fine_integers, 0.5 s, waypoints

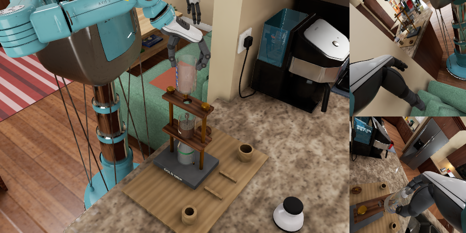R 478 -208 460, 0 0 -100, 93 37 0, 52, tips 16 11 124, 21 78 125, 4 79 126. L 200 510 244, 0 0 -100, -64 77 0, 96, tips 15 12 123, 21 -106 124, 4 -106 125. Base. Camera 772 -912 938, -32 68 -66, 91 42 -1
47788,-20782,46009,17667,25934,-8,5211,1579,1138,12443,2130,7836,12530,376,7862,12566,20028,50978,24357,10731,-29510,-35,9600,1523,1199,12310,2116,-10566,12424,411,-10620,12530,0,0,0

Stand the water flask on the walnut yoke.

46887,-18171,44229,16697,26570,4,3720,1586,3838,11943,2096,6102,12245,427,6743,12327,20011,50968,24372,10729,-29513,-31,9600,1523,1199,12310,2116,-10566,12424,411,-10620,12530,3,-11,1
